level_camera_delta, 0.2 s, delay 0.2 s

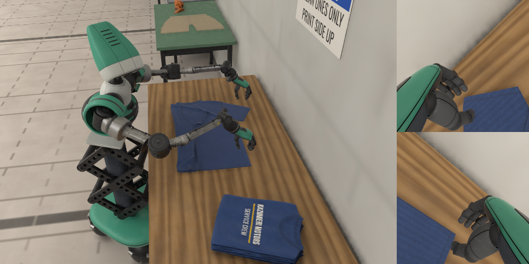R 192 1110 1364, 0 100 0, 99 0 14, 35, tips 15 22 124, 21 72 125, 4 72 126, -13 73 122, -28 75 109. L 230 1105 1830, -1 100 0, -100 -1 6, 35, tips 15 -22 124, 21 -71 125, 4 -72 125, -13 -72 122, -28 -75 109. Base. Camera 2019, -2 60 80, 100 3 0

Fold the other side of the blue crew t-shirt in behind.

R509534499500500502511t500495500i500505500m500505500r500505500l500505500 L527537520500487501506t500503500i500496500m500498500r500497500l500498500 B500500500
